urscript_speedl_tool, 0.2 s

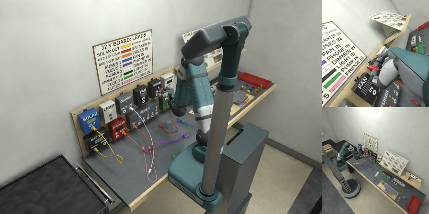R -12 754 1267, -84 7 53, 53 -4 85, 1, tips 17 35 106, 19 57 108, 6 45 63. Base. Camera 1951, 0 57 82, 100 0 0

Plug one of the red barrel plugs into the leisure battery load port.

speedl(in_tool([0.297, 0.012, -0.004, 0.03, 1.18, 0.09]), a=5)
rq_move(255)
set_thumb([0.000, 0.000, 0.000])
set_index([0.000, 0.000, 0.000])
set_middle([0.000, 0.000, 0.000])
set_base([0.000, 0.000, 0.00])
